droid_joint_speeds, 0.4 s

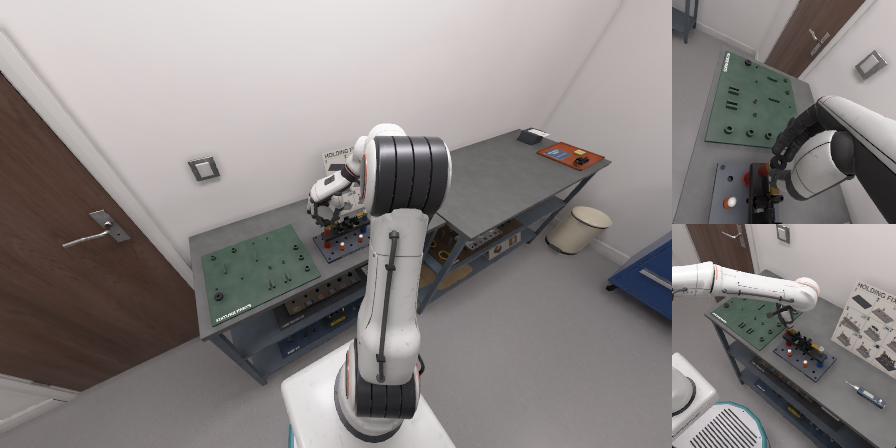R joints 30 19 99 16 83 -134, 565 -140 166, 0 0 -100, 45 89 0, 22, tips 22 43 177, 34 86 179, 9 87 178, -14 57 94, -30 56 84. Torso joints 525. Base. Head -28 45. Camera 14 117 745, 63 -34 -70, -47 -88 0

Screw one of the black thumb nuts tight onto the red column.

[0.01, -0.31, 0.42, 0.44, -0.74, 0.81, 0.97, 0.004, 0.039, -0.011, -0.001, -0.017, -0.007, 0.000, -0.013, -0.008, 0.000, 0.000, -0.014, 0.002, 0.004, -0.011, 0.000, 0.000, 0.000, 0.000, 0.00, 0.00]
